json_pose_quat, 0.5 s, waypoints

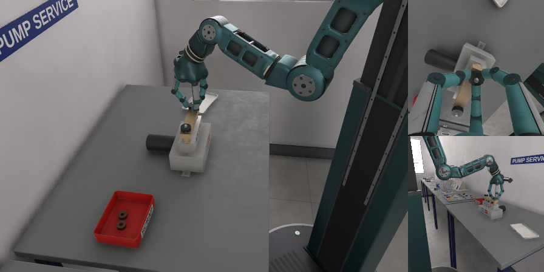R 322 -341 146, 0 0 -100, -77 64 0, 21, tips 0 -19 151, 17 10 152, -16 9 151. Base. Camera 643 434 687, -33 -71 -62, -90 44 -3
{"arm": {"position": [0.322, -0.341, 0.146], "rotation": [0.001, 0.425, -0.905, -0.001], "gripper": 0.021, "thumb": [0.000, -0.019, 0.151], "index": [0.017, 0.010, 0.152], "middle": [-0.016, 0.009, 0.151]}, "base": [0.000, 0.000, 0.000]}

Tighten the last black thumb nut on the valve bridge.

{"arm": {"position": [0.321, -0.342, 0.148], "rotation": [0.001, 0.424, -0.906, 0.000], "gripper": 0.030, "thumb": [0.000, -0.024, 0.151], "index": [0.021, 0.013, 0.153], "middle": [-0.021, 0.012, 0.152]}}
